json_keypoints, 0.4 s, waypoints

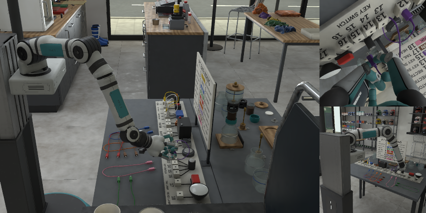R 727 -277 114, 81 21 -55, 54 11 84, 38, tips 0 28 99, 12 -2 143, 16 21 108, -16 21 108, -12 -2 142. Base. Camera 561 -1636 1022, 6 90 -44, 100 -6 2
{"arm": {"points": [629.7, -302.6, 179.3, 711.3, -280.1, 89.4, 742.5, -273.9, 138.2], "thumb": [0.0, 28.1, 99.5], "index": [12.3, -2.3, 142.9], "middle": [15.7, 21.5, 108.3], "ring": [-16.2, 21.4, 108.4], "little": [-11.6, -1.9, 141.9]}, "base": [0.0, 0.0, 0.000]}

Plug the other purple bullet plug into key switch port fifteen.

{"arm": {"points": [630.7, -305.3, 147.4, 716.9, -281.6, 62.2, 745.6, -276.1, 112.8], "thumb": [0.0, 28.0, 99.6], "index": [0.4, -1.5, 135.4], "middle": [15.7, 21.7, 108.7], "ring": [-16.3, 21.9, 108.9], "little": [-0.4, -1.5, 135.1]}}
